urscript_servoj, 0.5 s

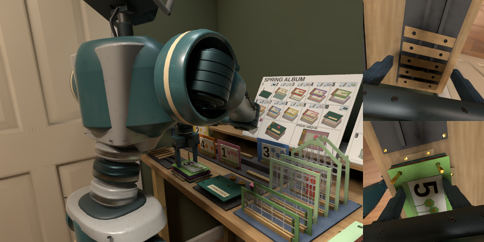R joints 66 -12 -91 74 -114 87 11, 357 155 37, 0 0 -100, 97 -24 0, 71. L joints 79 71 -99 102 -98 72 -72, 417 382 62, 0 0 -100, -97 24 0, 110. Torso joints 404. Base. Camera -300 -516 409, 68 71 -20, 71 -70 -7
servoj([1.1436, -0.2142, -1.5969, 1.2839, -1.9926, 1.5149, 0.1860]) # right
rq_move(91) # right
servoj([1.3735, 1.2422, -1.7259, 1.7736, -1.7073, 1.2492, -1.2586]) # left
rq_move(0) # left
set_torso([0.404])
set_base([0.000, 0.000, 0.0000])

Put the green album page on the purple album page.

servoj([1.1380, -0.2218, -1.6056, 1.2678, -1.9956, 1.5109, 0.1812]) # right
rq_move(56) # right
set_base([0.000, 0.000, 0.0001])
